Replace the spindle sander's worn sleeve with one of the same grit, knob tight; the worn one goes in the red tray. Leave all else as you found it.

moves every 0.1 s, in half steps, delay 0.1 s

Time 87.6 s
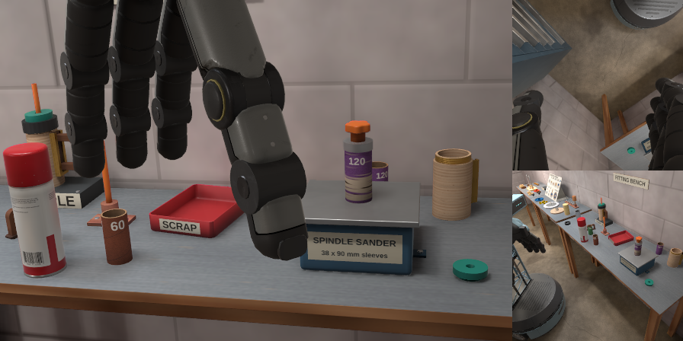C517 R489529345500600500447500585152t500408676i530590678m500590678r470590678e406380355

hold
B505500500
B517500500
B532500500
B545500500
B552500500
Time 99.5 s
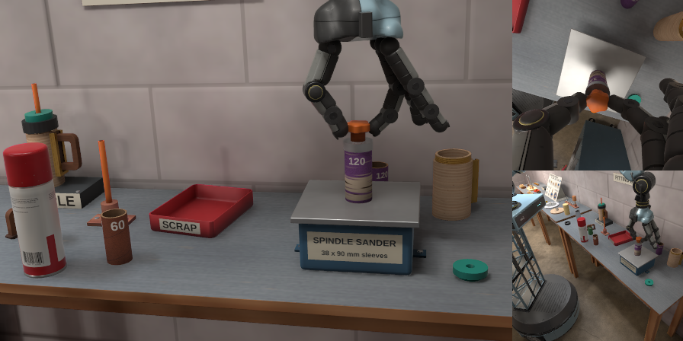C517 R530558480500600499599500515025t500474675i530595676m500523677r470605672e445416456

R502498504500402502500
R500498504500402502500
R500498504502402502500
R500498504502402502500e523494464
R498498504500402500500
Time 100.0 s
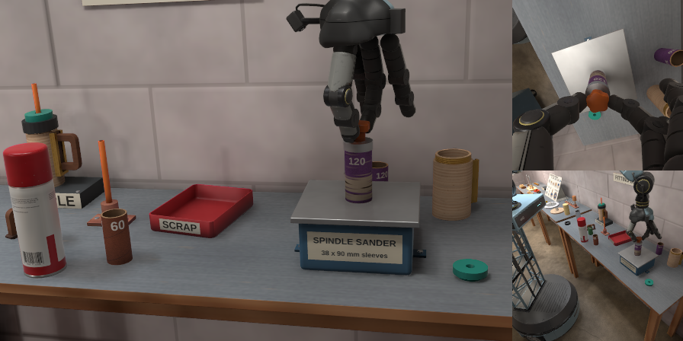C517 R531557480500600500547500588025t500474675i530595676m500523677r470605672e452412445

R498498504500402500500
R498498504500402502500
R498498502500402502500
R496498502500402500500
R496498502500402500500
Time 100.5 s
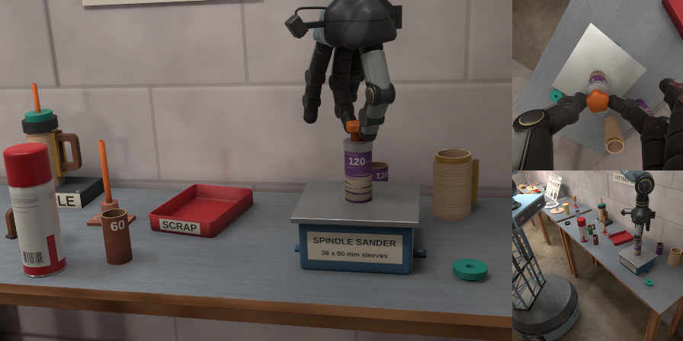C517 R531557481500600500457500590025t500474675i530595676m500523677r470605672e458411434

R496498502500402502500
R496498500500402502500
R496498500500402500500e521504466
R498498500500402500500
R498498500500404500500
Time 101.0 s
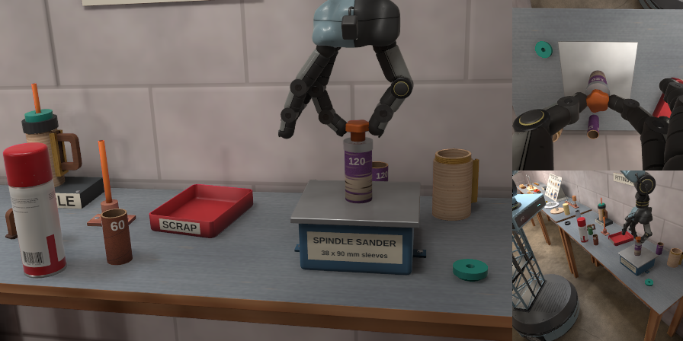C517 R530557481500600500402500518025t500474675i530595676m500523677r470605672e465412423

R498498498500420500500
R498498498500442500500
R498498498500468500500
hold
hold
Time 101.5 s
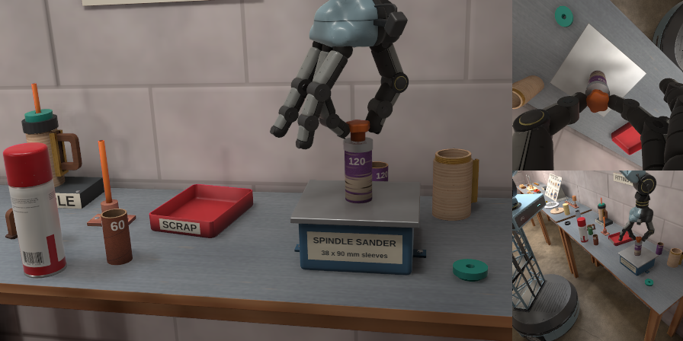C517 R530557481500600500407500463025t500474675i530595676m500523677r470605672e470414416

R498498500500504500500t500520492m500470487
R500498500500506500500t500507498m500489497r500501499
R500498498500508500500t500499500m500500501r500501500
R498500498500510500500m500501500r500501500
R500500500500518500500
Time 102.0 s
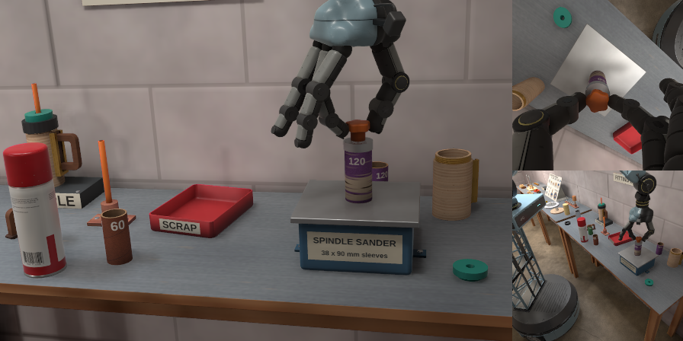C517 R530557481500600500406500466029t500472676i530595676m500525678r470604673e470414416

R500500500500530500500t500500499m500500499
R500500500500548500500t500498500i500502499m500503500r500501499
R498500500500564500500t500495500i500511494m500505500r500508495
R500500500500578498500t500495500i500517491m500506500r500508495
R500498500500590498500t500495500i500517490m500503500r500515490e472490544
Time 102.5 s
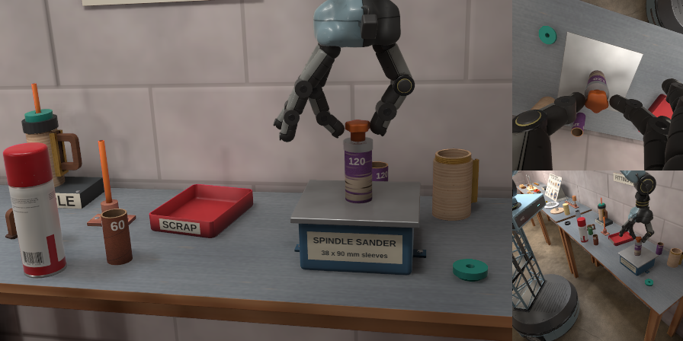C517 R530557481500600500400500509036t500469676i530601673m500529678r470606672e467413420

R500498500500596500500t500498500i500515490r500509493
R500500500500600500500t500501500i500513490r500506495
R500500500498600500500t500501500i500510492r500505496
R500500502498600500500i500507495r500507494
R500500502500600500500
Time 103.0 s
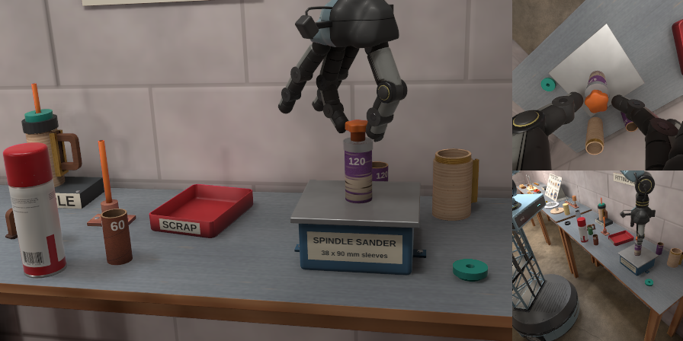C517 R530557481500600500448500586041t500467676i530622659m500531678r470615665e460411431

R500500498500600500500r500505496
R500498498500600500500e472502546
R500498502500600500500
R500500502498598500500r500505496
R502500498498596500500r500504496
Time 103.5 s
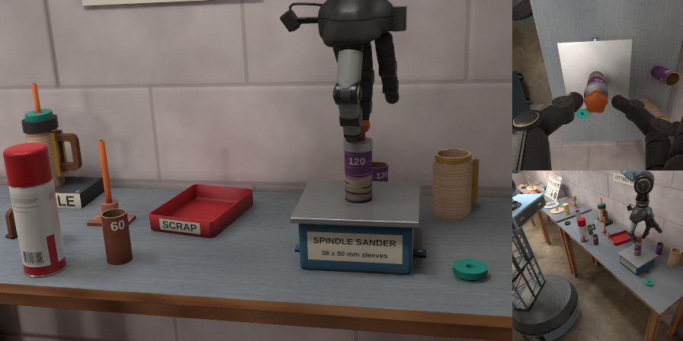C517 R530557481500600500541500591041t500467676i530625657m500531678r470621661e453412442

R502500498500596498500
R500500500500596498500r500504496
R498500500500596500500
R500500500500594500500e472516542
R500500498498594500500
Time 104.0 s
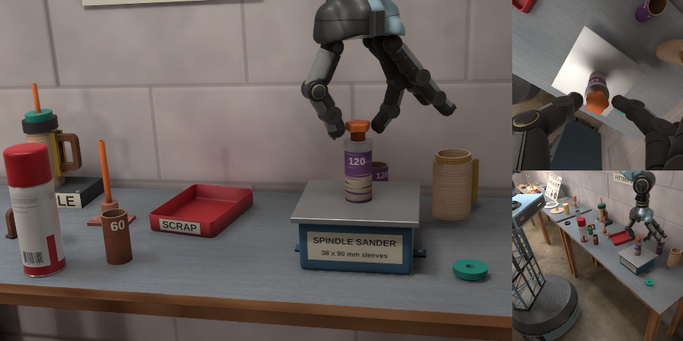C517 R531557481500600500598500522041t500467676i530625657m500531678r470621660e447414452

R500500500498596500500
R500498500500596498500
R500500498500594498500
R498500498500592500500r500505496
R498500500500590500500
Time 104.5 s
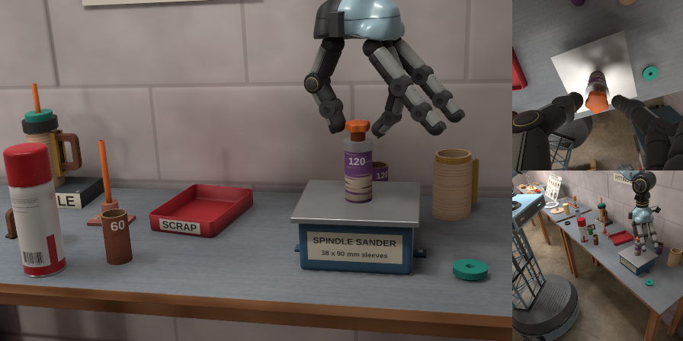C517 R531557481500600500577500436041t500467676i530625657m500531678r470621660e440419463

R500500500500590500500r500503497e476526538
R498500500500592500500
R498500500498590500500
R500500498498588500500
R500500500500588498500
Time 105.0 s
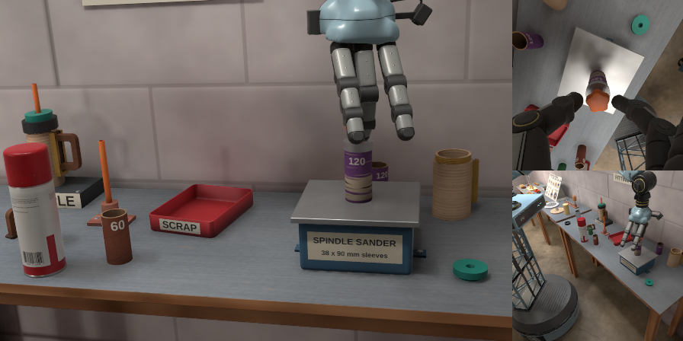C517 R530557480500600500501500400041t500467676i530625657m500531678r470625657e434425472

R500502500500588498500e477532534
R500500500500582500500e476540538
R500500500500570500500
R500500500500552500500
R498500498500526500500
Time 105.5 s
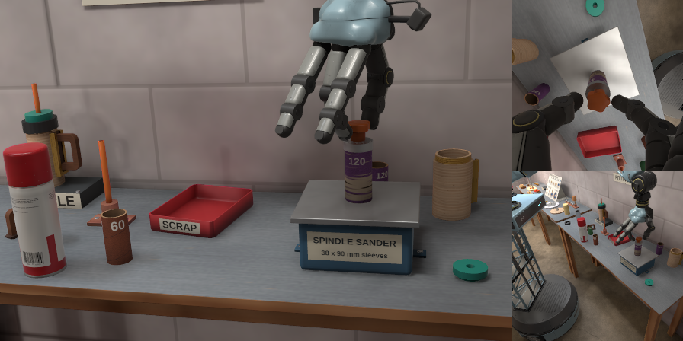C517 R530557481500600500432500426041t500467676i530625657m500531678r470625656e429433481

hold
R500500500
hold
Rt500502500m500498500
R500500500500498500500t500505500m500495500
R500500500500494500500
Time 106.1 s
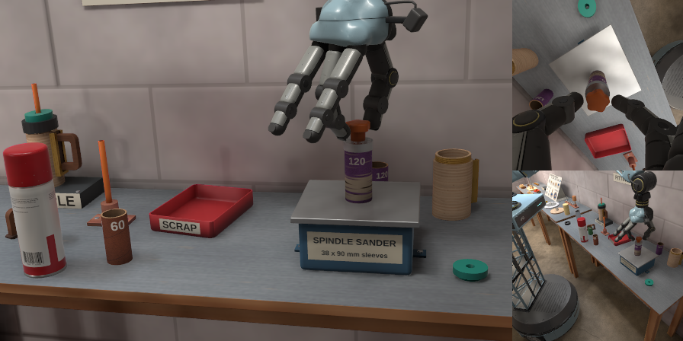C517 R530557481500600500428500431039t500468676i530625657m500530678r470625656e428434481

R500500500500494500500t500505500m500495500
R500500500500490500500t500505500m500495500
R500500500500480500500t500505500m500499500
R500498500500468500500t500503499i500499501m500494498r500498502
R500500498500450500500t500508497i500495504m500487495r500493506e507488491
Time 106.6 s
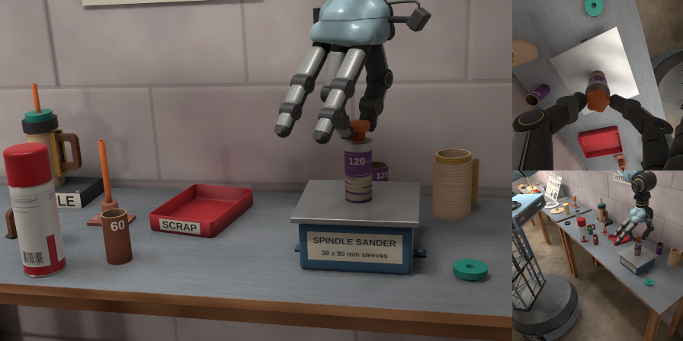C517 R530557481500600500437500422030t500473676i530625657m500526678r470625656e429433480

R500500498500434500500t500512495i500493506m500479492r500493506e516476477
R500500498500422500500i500493506r500492506e528458456
R502498498500412500500t500512496i500492506m500480493r500492506
R502498500500408500500i500492506r500492506
R502498500500408500500i500492506r500492505
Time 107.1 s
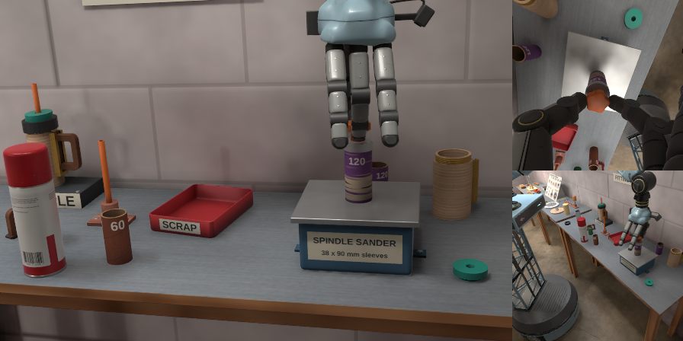C517 R530557480500600500503500400027t500474675i530615665m500524677r470614665e434426473

R502498500500408502500i500492505r500492505
R502498500500408502500r500492505
R502498502500408500500i500497502r500492505
R502498502502406500500i500495503r500492505e521480468
R502498502502406500500
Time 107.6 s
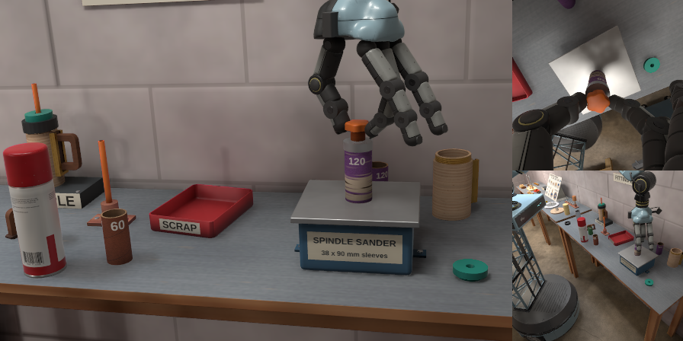C517 R530557480500600499580500439027t500474675i530606671m500524677r470602673e440419463

R502498502500404500500i500497501r500496502
R502498502500404500500i500498501r500499500
R502498504500404502500
R502498504500404502500i500496502r500499500
R500500504502404500500t500513496i500497501r500497501
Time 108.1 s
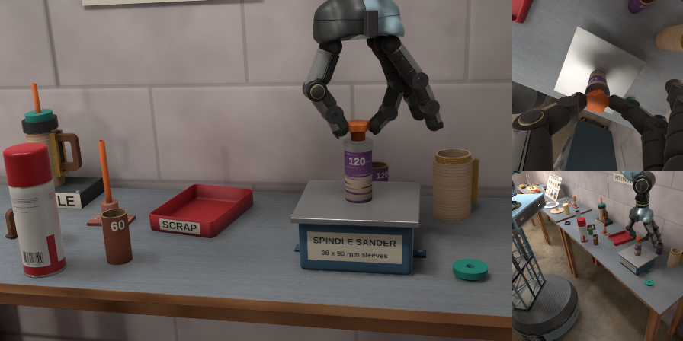C517 R531557480500600499596500526027t500474675i530601674m500524677r470598675e446414453

R500500504502404500500e521490464
R500500504500404502500i500498501
R498500504500402502500i500497501
R498500504502400502500
R498500504502400500500
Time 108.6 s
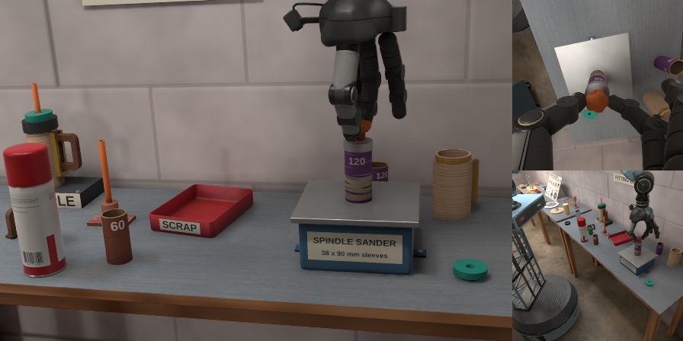C517 R531557481500600500536500593027t500473676i530596676m500523677r470595676e453412443

R498500502500400500500
R496500502500398500500
R498500502500398502500e523500464
R498500502500400502500
R498500502500400502500
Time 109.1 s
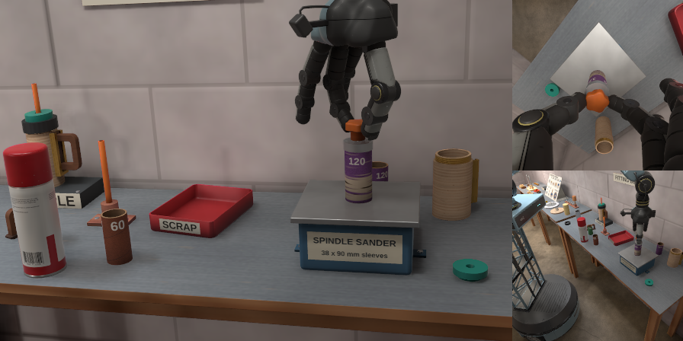C517 R530557481500600500444500583027t500473676i530595676m500523677r470595676e460411431

R498498500500402500500
R498498500502404500500
R498498500502404502500
R498498500500406502500
R498496500500418500500
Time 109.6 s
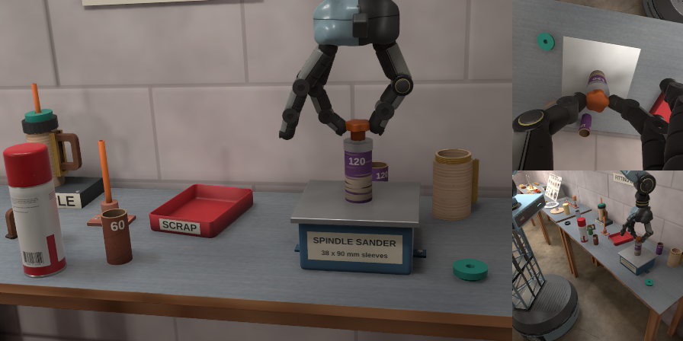C517 R530557481500600500400500504027t500473676i530595676m500523677r470595676e467413420

R500496500500434500500
R500496500500460500500
hold
R500496500500498500500
hold
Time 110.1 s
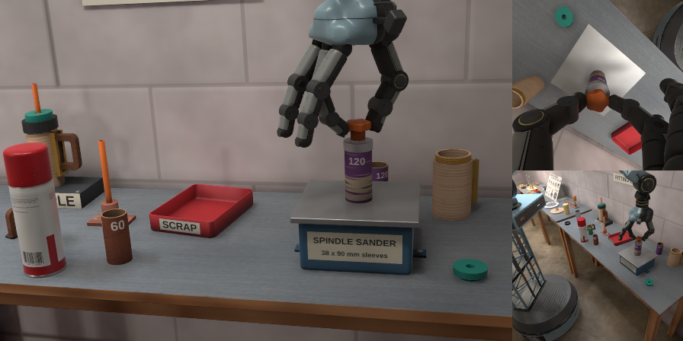C517 R530557481500600500407500463027t500473676i530595676m500524678r470595676e470414414

R500500500
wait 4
R500498500500502500500t500507498m500490497
R500496500500504500500t500501500m500499500
R500496500500506500500t500499500m500501500
R500498500500508500500
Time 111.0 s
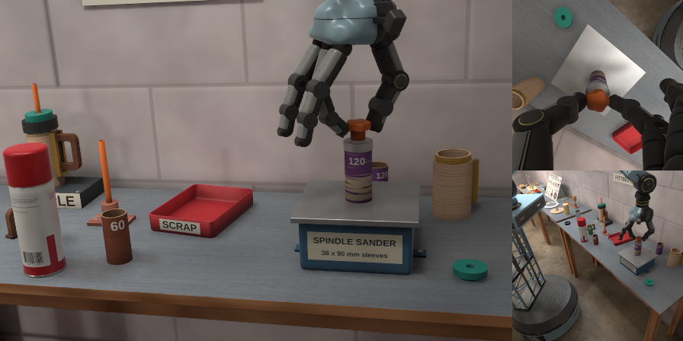C517 R530556481500600500406500465029t500473676i530595676m500525678r470595676e470414414

R500498500500518500500t500499499m500500499
R500498500500530500500t500499500
R500500500500546500500t500495500m500504500
R498500500500562500500t500495500m500504500
R500500500500580500500
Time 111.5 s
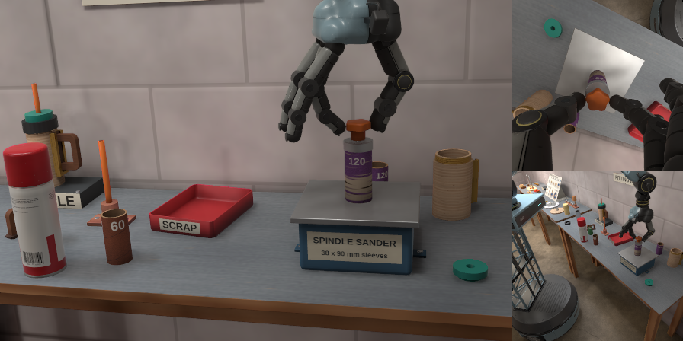C517 R530556481500600500400500494035t500469676i530595676m500528678r470595676e469414417

R500498500500590498500t500499500i500512494r500512494
R500498500500594498500i500517491r500517491
R500500500500596500500i500517490r500517490
R500502500500598500500i500516489r500516489
R500500500500598500500i500513490r500513490
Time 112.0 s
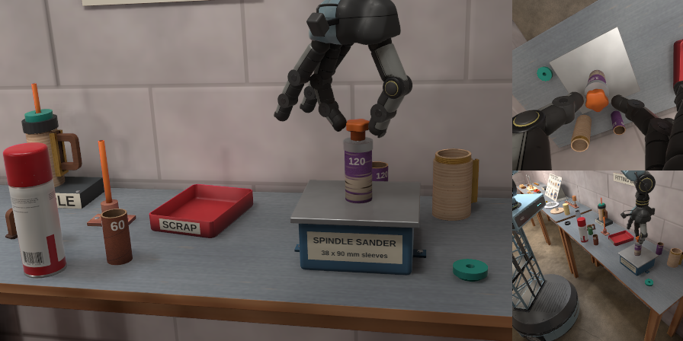C517 R530556481500600500432500573040t500467676i530612667m500530678r470612667e463411426

R500498500500600500500i500510492r500510492e471498548
R500500500498600500500
R500500502498600500500r500503497
R500500500500600500500
R500500498500600500500i500501499
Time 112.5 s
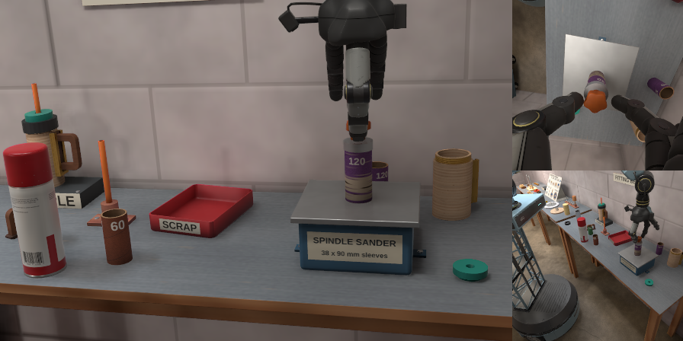C517 R530556481500600500521500598040t500467676i530624658m500530678r470624658e456411438

R500500498500596500500
R500500500500594498500
R500500500498596498500
R500500500498596500500
R500500500500594500500e474514542
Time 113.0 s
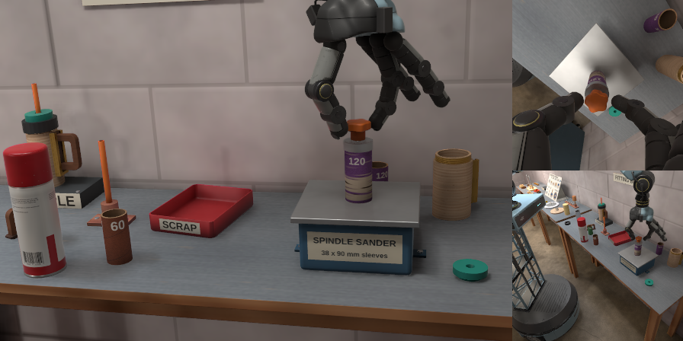C517 R531557481500600500591500541040t500467676i530625657m500530678r470624657e449412448

R500500498500594500500
R500500500500596500500
R500500500500596500500
R500500498500594498500
R498500498498592498500
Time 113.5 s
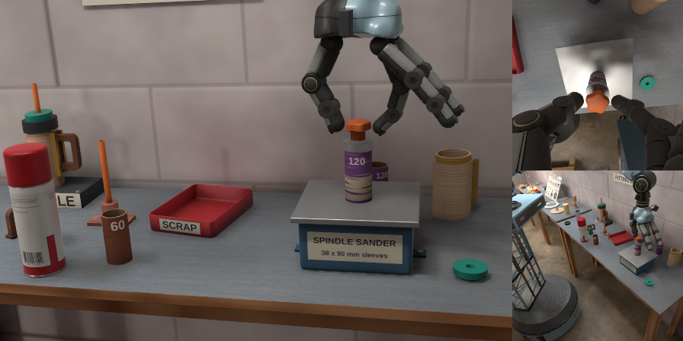C517 R531556481500600500588501453040t500467676i530625657m500530678r470624657e443416458

R498502500498592500500e474524540
R500500500500592500500
R500500500500590500500
R498500498500590500500
R498502500500590500500e477526536
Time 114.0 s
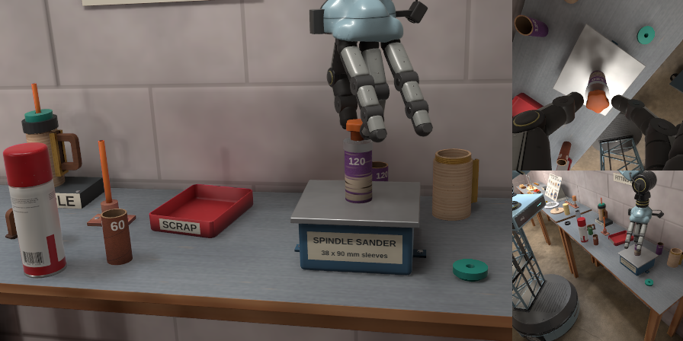C517 R530557480500600500520500402040t500467676i530625657m500530678r470624657e437422468

R500502500500590500500
R500500502498590498500
R500500500498584500500
R498500500500570500500
R500500498500552500500
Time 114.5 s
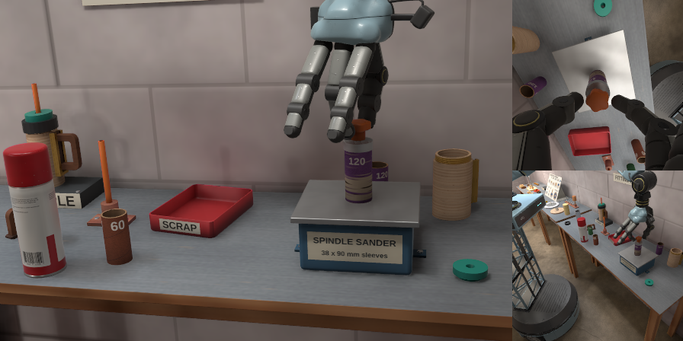C517 R530557481500600500441500420040t500467676i530625657m500530678r470624657e431429477

R500500500500526500500
hold
R500500500
hold
Rt500502500m500498500
R500500500500498500500t500505500m500496500
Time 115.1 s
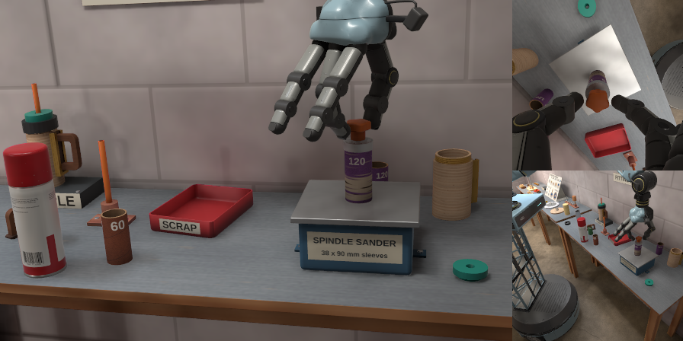C517 R530557481500600500428500431040t500467676i530625657m500530678r470624657e430431478

R500500498500494500500m500496500
R500500498500494500500t500505500m500496500
R500500500500490500500t500505500m500496500
R500500500500480500500t500499500m500495500
R500500500500468500500t500504499i500499501m500494499r500499501e503494494
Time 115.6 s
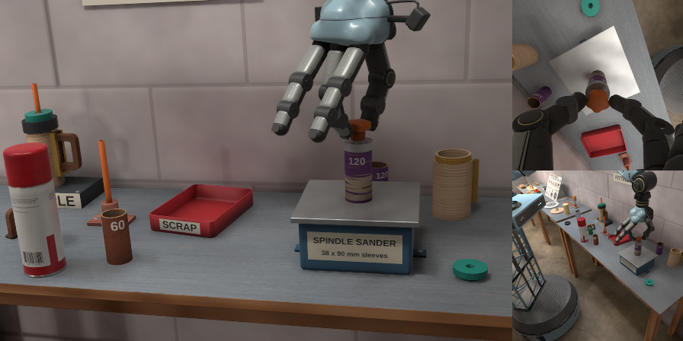C517 R530557481500600500433500426031t500472676i530625657m500526678r470624657e431430478

R500500498500450500500t500509497i500493506m500487496r500495504
R500500500500434500500t500514495m500481492r500493506
R502498498500422500500i500492506m500481493r500492506
R502498498500416500500t500514496i500492506m500480493r500492506e516478475
R502498500500412500500i500492506r500492506
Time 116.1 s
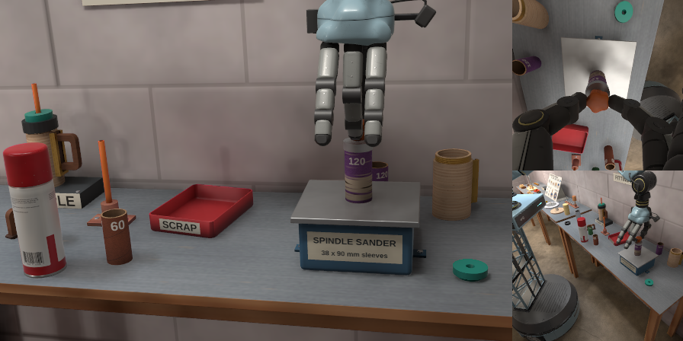C517 R530557480500600500485500401027t500474675i530616664m500524678r470617663e433426473

R502498500500410500500i500492505r500492505
R502498500502408500500i500492505r500492505
R504498500502408500500i500492505r500492505
R504498500500408500500i500492505r500492504e521482470
R504498502500406500500i500492504r500492504
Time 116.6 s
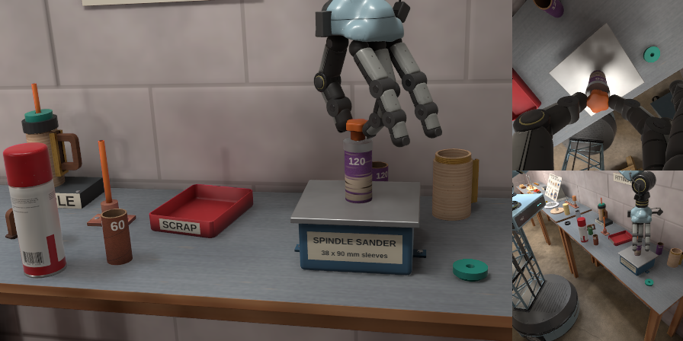C517 R530557480500600500566500425027t500474676i530605672m500524678r470605671e439419464

R504498502500404500500r500493504
R504498502500404502500i500496502
R502498504500404500500i500496502r500495503
R502498504502404500500
R502498504502404502500e523490464
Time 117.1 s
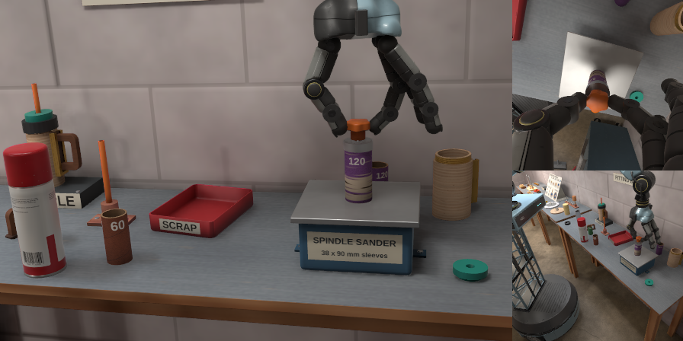C517 R530557480500600499600500507027t500474676i530596676m500524678r470596676e445415455

R502500504500404502500
R500498504500404500500
R500498504502404500500
R500500504502402500500
R498500504500400500500
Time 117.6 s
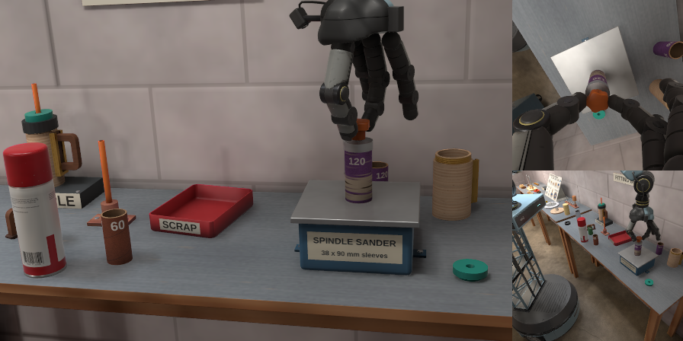C517 R531557480500600500555500583027t500474676i530595676m500524678r470595676e452412444

R498500504500400502500
R498500504500400502500
R498500504500398502500e523498464
R496500502500398502500
R496498502502400502500
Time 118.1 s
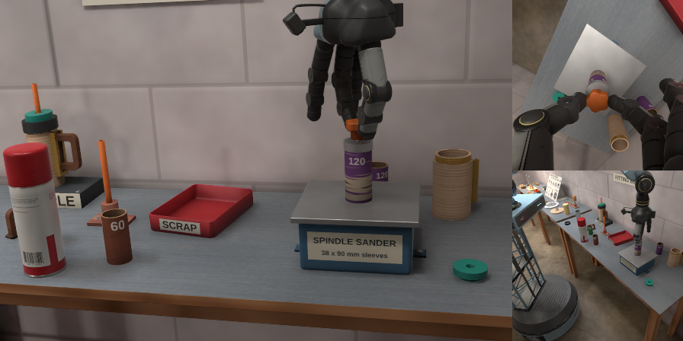C517 R531557481500600499463501593027t500473676i530595676m500524678r470595676e459411433

R496498502502400500500
R496498502500402500500
R498498500500404502500
R498498500500404502500
R498496500500404500500
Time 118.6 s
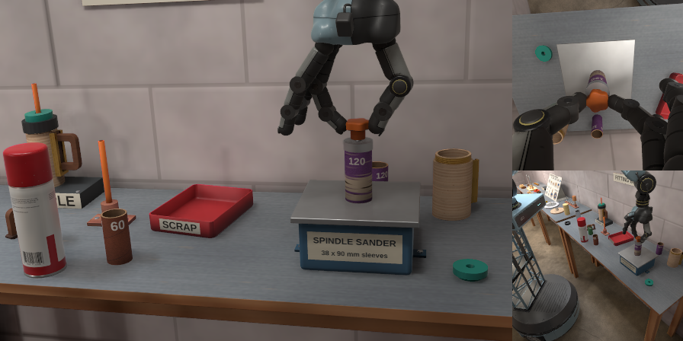C517 R530556481500600500406500533027t500473676i530595676m500524678r470595676e466412422

R498496500500416500500e517508467
R498496500502432502500
R500496500502456502500
hold
hold
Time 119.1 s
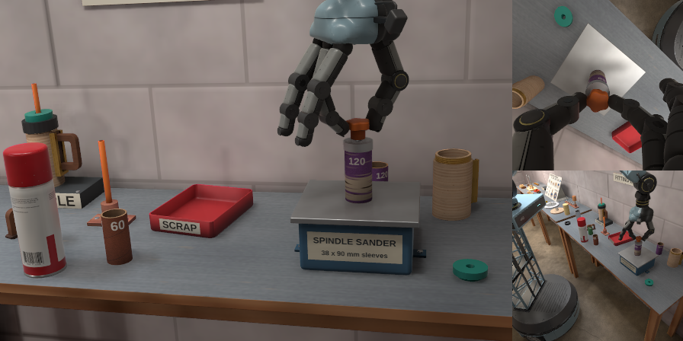C517 R530556481499600500407500463027t500474676i530595676m500524678r470595676e471415413

R500500500500500500500
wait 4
R498496500500502500500t500508497m500489496
R498496500500506500500t500501500m500499500
R500496500500506498500t500499500m500501500
R500496500500508498500
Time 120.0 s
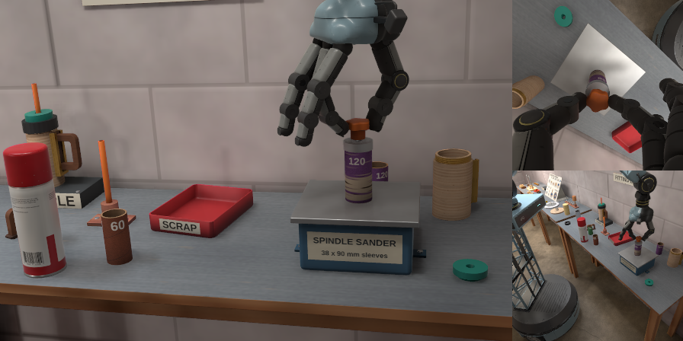C517 R530556481500600500406500465028t500473676i530595676m500525678r470595676e471415413

R498498500500518500500t500499500m500500499
R498498500500530500500m500500499
R500500500500546500500t500496500m500504500
R500500498500562500500t500494499i500515492m500505500r500515492
R500500500500580500500i500519489m500504500r500520489
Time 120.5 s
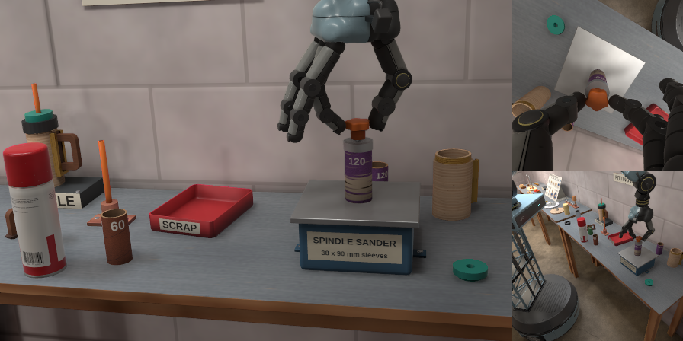C517 R530556481500600500401500488033t500471677i530595676m500527678r470595676e469413416

R500498500500592500500t500498499i500519489r500520488
R500500502500594500500i500515489r500515489
R500500500498594500500t500501500i500511491r500511491
R500500500498596500500i500505496
R500500500500600500500i500503497r500504496
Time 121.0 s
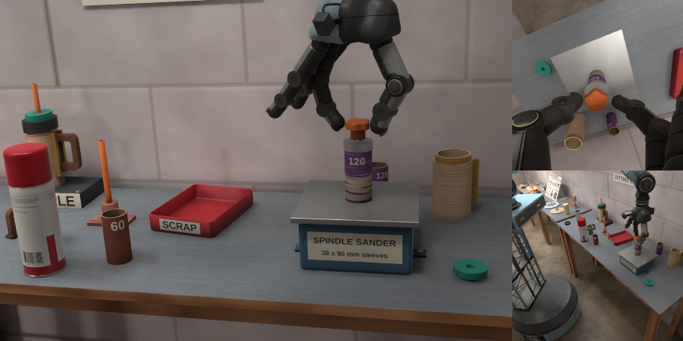C517 R530556481500600500425500566041t500467676i530617663m500531678r470620661e463411426

R500500500500600500500i500504497r500502498e472498546
R502500500500600500500i500505496
R500498502500600500500i500505496
R500500498498600500500i500505496
R500500498498598500500i500503497
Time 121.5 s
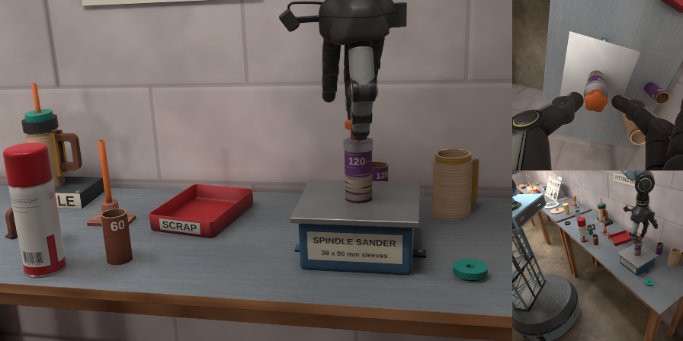C517 R530556481500600500512500599040t500467676i530622660m500531678r470624657e456411437

R500500502500596498500
R500500500500596498500
R500500498500596500500
R500502500500596500500
R500500500498596500500e472514546
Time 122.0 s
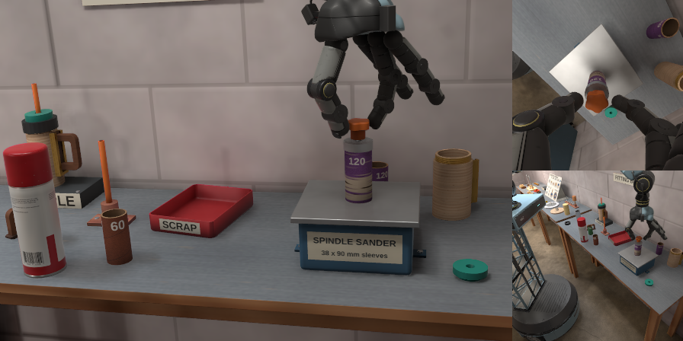C517 R531556481500600500587500550040t500467676i530625657m500531678r470624657e450412447

R500500498498594500500
R500500500500594498500
R500500498500596498500
R500500498500594500500
R498500500500592500500e476522540
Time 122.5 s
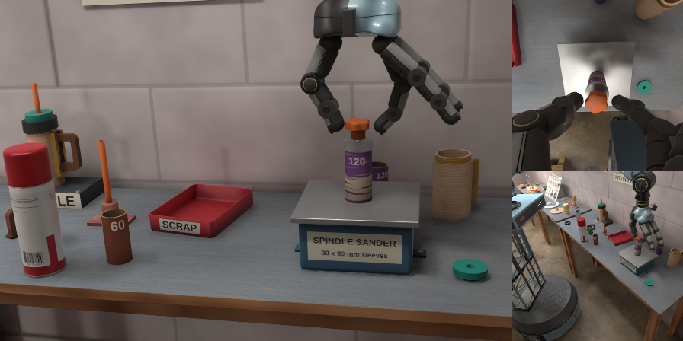C517 R531556481500600500595500469040t500467676i530625657m500531678r470624657e443416458

R498502500500592500500
R498500500500590500500
R500500498498590500500
R500500498498592500500
R498500502500592498500
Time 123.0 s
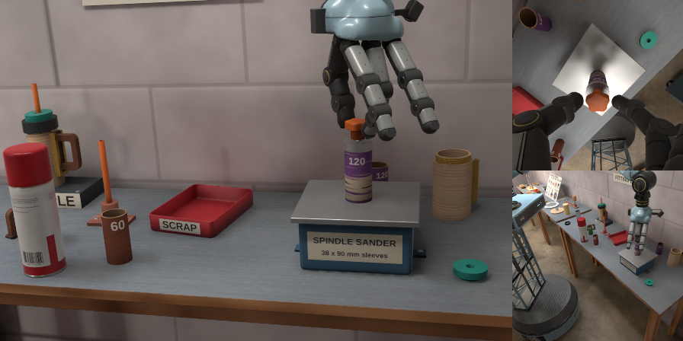C517 R530556480500600500528500404040t500467676i530625657m500531678r470624657e437422468

R498500500500590498500e477528534
R500500500500588500500
R500502502500582500500
R500500500500570500500
R498500498500552500500
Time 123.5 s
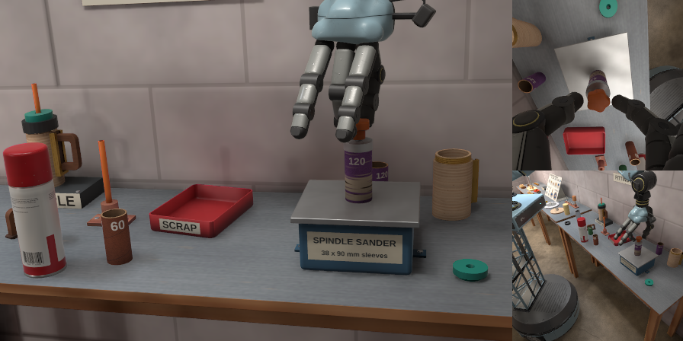C517 R530556481500600500446500416040t500467676i530625657m500531678r470624657e431428476

R500500498500526500500
hold
R500500500500500500500
hold
hold
